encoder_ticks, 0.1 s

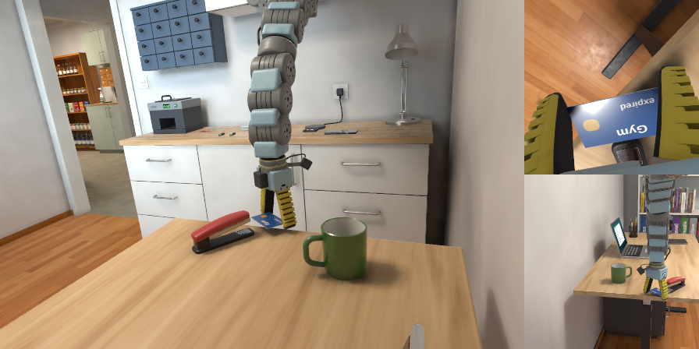R joints -70 27 31 -12 13 -13 35, 581 206 14, 0 0 -100, 59 81 0, 79. Torso joints 429. Camera 1295 526 357, -86 -42 -28, -42 90 -9
1251,2356,2399,1909,2191,1904,2441,79,429

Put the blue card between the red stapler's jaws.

1291,2348,2382,1921,2219,1893,2427,74,429
